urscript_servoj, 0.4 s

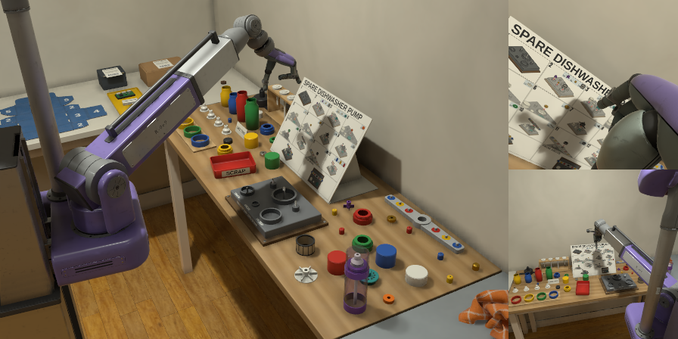R joints -32 110 154 -19 -79 30, 667 330 1183, 0 0 -100, 100 0 0, 65, tips 15 -10 122, 16 103 119, 6 37 89, -9 33 84, -20 35 77. Torso joints 662. Base. Camera 93 -1275 1856, 24 83 -50, 95 -30 -5
servoj([-0.5549, 1.9284, 0.154, -0.3295, -1.3706, 0.5275])
rq_move(76)
set_thumb([0.015, -0.010, 0.122])
set_index([0.016, 0.103, 0.119])
set_middle([0.006, 0.037, 0.089])
set_ring([-0.009, 0.033, 0.084])
set_little([-0.020, 0.035, 0.077])
set_torso([0.662])
set_base([0.000, 0.000, 0.0000])

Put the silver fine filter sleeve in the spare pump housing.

servoj([-0.5202, 1.9314, 0.138, -0.2921, -1.3543, 0.4628])
rq_move(77)
set_middle([0.007, 0.036, 0.086])
set_ring([-0.009, 0.031, 0.078])
set_little([-0.018, 0.032, 0.071])
